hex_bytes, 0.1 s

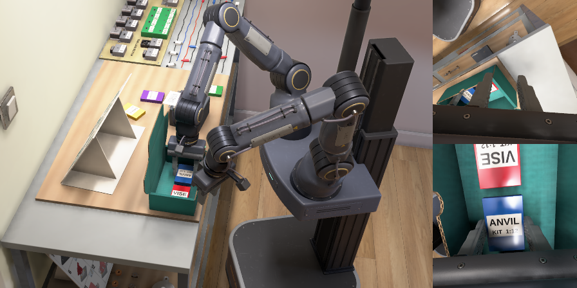R -27 1298 1311, -2 99 -14, -99 0 15, 53. L 40 1146 1075, -12 98 16, -70 3 -72, 36. Base. Camera 1330, 4 67 75, 100 -6 0

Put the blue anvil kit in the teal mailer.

80080080080080080061E800800800800800800AD2800800800
